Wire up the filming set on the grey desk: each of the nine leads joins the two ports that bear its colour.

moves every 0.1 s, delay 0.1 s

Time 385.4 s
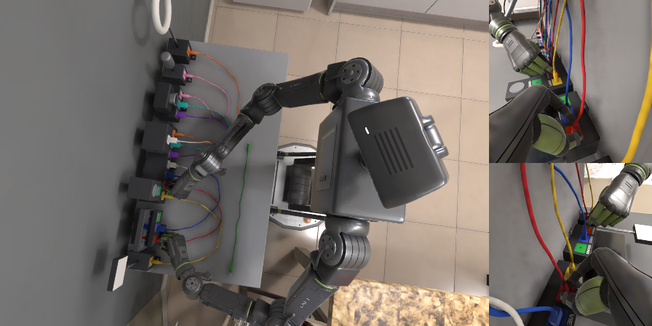C582 R432768265422560516480500402000t515536624i517556626m507545563r489543556l478542551e523735338 L427768218418555517480500402007t516469624i515438625m506456572r490460563l479461558e530723164

Lm500500502
Lr500500502
Lr500500501
Lm500500501
L501499501
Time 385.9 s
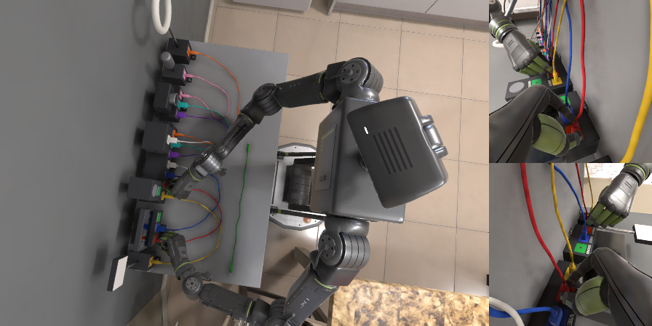C582 R432768265422560516480501402000t515536624i517556626m507545563r489543556l478542551e523735338 L427767218418555517480500402007t515469624i515438625m506456574r490460566l478461559e530723164

L501500501
hold
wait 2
Lt499495500i500505500
Rt505529487i506470484
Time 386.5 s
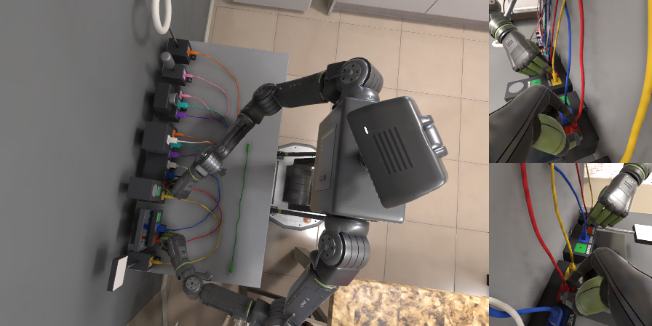C582 R432768265422560516480501402000t515536624i517556626m507545563r489543556l478542551e523735338 L427768218418555517480500402006t515468624i515439625m506456574r490460566l478461559e530723164

Lt500495500i501505500
Lt500500499i500504500
Lt501489496i502511496m500500499r500500499
Lt502478492i504521491m500500497r500500497l501500497
